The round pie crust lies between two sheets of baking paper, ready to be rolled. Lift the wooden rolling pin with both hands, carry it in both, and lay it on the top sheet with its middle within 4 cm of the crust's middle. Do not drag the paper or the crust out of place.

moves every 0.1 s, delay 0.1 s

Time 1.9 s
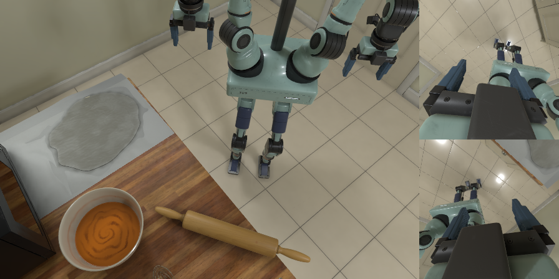C558 R492666437500600500401500514094e530623500 L626684422500600500401500515094e639627496

hold
hold
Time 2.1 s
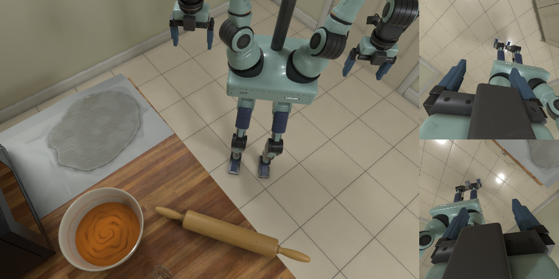C558 R492666437500600500401500514094e530623500 L626684422500600500401500515094e639627496

hold
R499502494499503499500 L497502494500498502500
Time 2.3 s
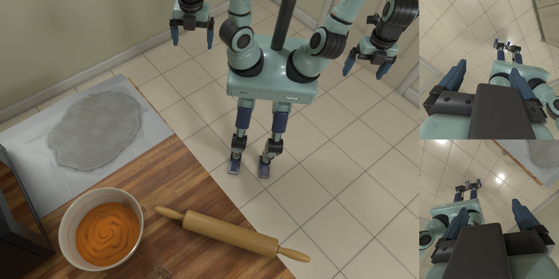C558 R492666437500600500401500514094e530623500 L626684422500600500401500515094e639627496

R499506488498506499494 L493505487499496503494
R497512476496512498500 L486509474498492506500
